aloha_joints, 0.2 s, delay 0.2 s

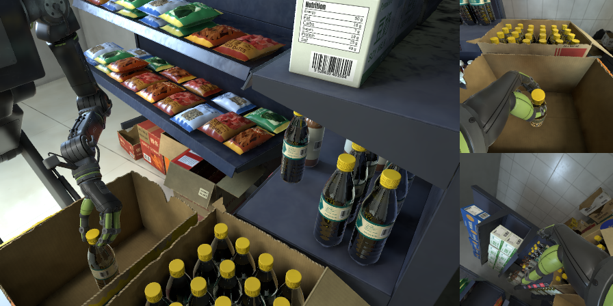R joints 16 40 -1 103 -62 38 -152, 514 -212 1066, 9 98 16, 99 -10 10, 96, tips 15 -12 123, 21 106 124, 4 106 125, -13 107 122, -28 104 102. L joints 1 11 -40 105 -10 -53 77, 417 -20 689, 17 -57 -80, -96 -29 1, 29, tips 15 -24 125, 24 -68 125, 6 -69 125, -10 -40 66, -21 -39 60. Torso joints 367. Camera 989 -251 1323, -48 65 -59, 81 59 0
[0.023, 0.194, -0.707, 1.840, -0.183, -0.923, 1.351, 0.30, 0.015, -0.024, 0.125, 0.024, -0.068, 0.125, 0.006, -0.069, 0.125, -0.010, -0.040, 0.066, -0.021, -0.039, 0.060, 0.281, 0.702, -0.016, 1.805, -1.076, 0.660, -2.646, 1.00, 0.015, -0.012, 0.123, 0.021, 0.106, 0.124, 0.004, 0.106, 0.125, -0.013, 0.107, 0.122, -0.028, 0.104, 0.102, 0.367]

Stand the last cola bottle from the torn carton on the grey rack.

[0.023, 0.194, -0.707, 1.840, -0.182, -0.923, 1.350, 0.20, 0.015, -0.030, 0.125, 0.024, -0.061, 0.125, 0.006, -0.067, 0.125, -0.010, -0.040, 0.066, -0.021, -0.040, 0.060, 0.281, 0.702, -0.016, 1.805, -1.076, 0.660, -2.646, 1.00, 0.015, -0.012, 0.123, 0.021, 0.106, 0.124, 0.004, 0.106, 0.125, -0.013, 0.107, 0.122, -0.028, 0.104, 0.102, 0.367]
